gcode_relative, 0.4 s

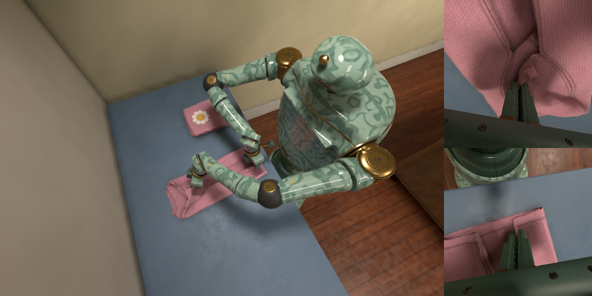R 298 -6 27, -15 24 -96, -4 97 24, 3. L 607 -40 29, 30 -2 -95, 42 90 12, 4. Base. Camera 584 297 971, -16 -43 -89, -92 39 -2

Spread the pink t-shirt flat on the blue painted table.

T1 G91 G1 X0.2 Y1.7 Z3.7 A0.0 B0.0 C0.0 S0.0
T2 G91 G1 X-0.1 Y-0.2 Z0.9 A1.3 B-0.7 C0.0 S6.0
